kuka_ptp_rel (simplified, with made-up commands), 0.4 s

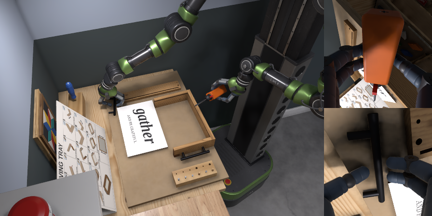R joints 13 29 40 -11 -38 -159, 628 -352 872, -12 6 -99, -89 44 14, 23, tips 0 -20 130, 12 19 130, -12 19 131. L joints -86 -26 112 -18 -85 12, 188 -72 955, 40 -61 -68, 0 74 -67, 35, tips 0 28 145, 12 -24 145, -12 -25 145. Torso joints 827. Base. Camera 893 571 1951, -33 -55 -77, -84 54 -3

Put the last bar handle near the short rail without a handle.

R: PTP_REL {A1 0.02, A2 0.20, A3 -0.34, A4 0.01, A5 0.04, A6 0.00}
R: GRIP(14.8)
R: SET_thumb({thumb_x 0.0, thumb_y 4.9, thumb_z -2.8})
R: SET_index({index_x 0.0, index_y -4.3, index_z -2.1})
R: SET_middle({middle_x 0.0, middle_y -4.3, middle_z -2.1})
L: PTP_REL {A1 0.05, A2 0.01, A3 0.00, A4 0.01, A5 0.00, A6 -0.05}
L: GRIP(20.4)
